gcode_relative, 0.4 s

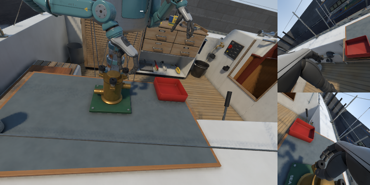R 383 -283 174, 0 -1 -100, 95 33 0, 34, tips 15 22 124, 24 71 125, 7 71 125. L 368 179 285, 0 0 -100, -100 0 0, 96, tips 15 12 123, 21 -106 124, 4 -106 125. Base. Camera 720 -654 464, -43 65 -63, 73 66 19

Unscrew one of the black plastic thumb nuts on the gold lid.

T1 G91 G1 X0.7 Y-1.3 Z0.7 A0.7 B0.0 C-45.3 S33.0
T1 M100 (thumb) 0.3 0.6 1.0
